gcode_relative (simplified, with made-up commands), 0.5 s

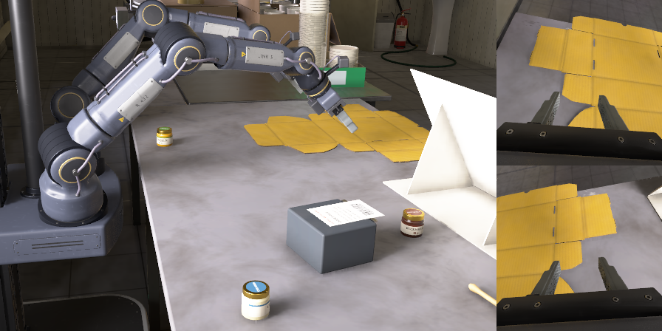R 754 -108 86, 67 8 -74, 1 -100 -10, 60. L 753 240 88, 67 -7 -74, 1 -100 10, 60. Base. Camera 135 -1555 532, 23 91 -35, 97 -23 2

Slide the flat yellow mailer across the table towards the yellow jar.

T1 G91 G1 X33.9 Y16.9 Z-39.5
T2 G91 G1 X35.0 Y9.9 Z-40.5
